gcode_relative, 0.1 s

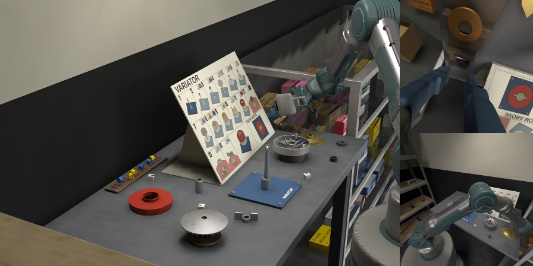R 715 -302 41, 74 27 -61, -35 94 0, 34. Base. Camera -420 1112 719, 67 -64 -38, -70 -72 -1

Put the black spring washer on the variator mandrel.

G91 G1 X-0.2 Y0.1 Z-1.6 A0.2 B-0.1 C0.0 S33.8
